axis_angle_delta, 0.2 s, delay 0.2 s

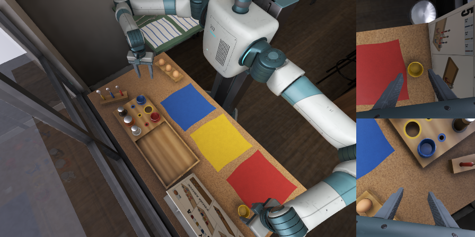R 463 -199 110, 1 1 -100, 80 -60 0, 66. L 415 672 108, 0 0 -100, 99 14 0, 66. Base. Camera 629 463 892, -22 -37 -91, -86 52 -1

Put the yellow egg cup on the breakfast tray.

right position: -2.4 -7.8 -0.2; rotation: -0.71 0.70 -0.08 0.4
left position: 0.0 0.0 0.0; rotation: 0.91 -0.41 0.01 0.1
base: 0.0 0.0 0.0
